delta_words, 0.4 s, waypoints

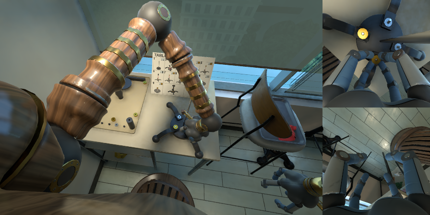R 554 770 32, 0 100 0, -95 0 31, 80, tips 0 -50 179, 50 0 179, 0 50 179, -50 0 179. L 167 770 333, -12 95 27, 3 -27 96, 24, tips 0 21 178, 23 0 179, 0 -22 179, -22 0 179. Base. Camera 1703, 0 84 55, 100 0 0

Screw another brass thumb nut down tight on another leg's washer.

R left 1 away 1 tipaway 0 close 1t500500500i500500500m500500500r500500500 L left 1 down 2 tipaway 0 open 6t500503500i503500500m500497499r497500499 B500500500
